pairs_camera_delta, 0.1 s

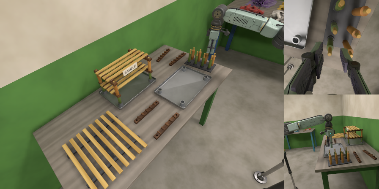R 484 -319 1088, 10 69 72, 44 -68 59, 33. Base. Camera 1552, -10 -68 -73

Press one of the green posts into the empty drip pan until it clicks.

position x=-23 y=-5 z=+21 rotation rx=+0.2 ry=-2.5 rz=-1.8 grip=+1 | base forward=+0 left=+0 turn_left=+0.0
